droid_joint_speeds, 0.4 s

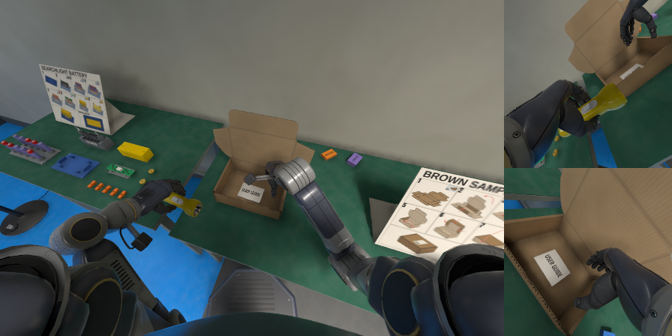R joints 23 23 -56 117 2 -97 31, 435 -71 120, -1 0 -100, 99 11 -1, 75, tips 15 2 125, 21 92 126, 4 92 125, -12 92 122, -28 94 107. L joints 11 -9 31 135 53 -94 -45, 350 239 155, 28 -13 -95, -86 41 -31, 31, tips 15 -25 124, 21 -71 125, 4 -71 125, -13 -71 122, -27 -69 109. Torso joints 592. Base. Head 0 53. Camera 107 -1 645, 61 0 -80, 0 -100 0

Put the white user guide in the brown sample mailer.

[1.02, -0.28, 0.25, 0.17, 1.15, 0.03, -1.94, 0.21, 0.000, 0.000, 0.000, 0.000, 0.000, 0.000, 0.000, 0.000, 0.000, 0.000, 0.000, 0.000, 0.000, 0.000, 0.000, -0.21, -0.08, -0.29, 0.04, -0.34, 0.33, 0.28, 0.83, 0.000, 0.000, 0.000, 0.000, 0.000, 0.000, 0.000, 0.000, 0.000, 0.000, 0.000, 0.000, 0.000, 0.000, 0.000, 0.000, 0.000, 0.000, 0.000, 0.00, 0.00]
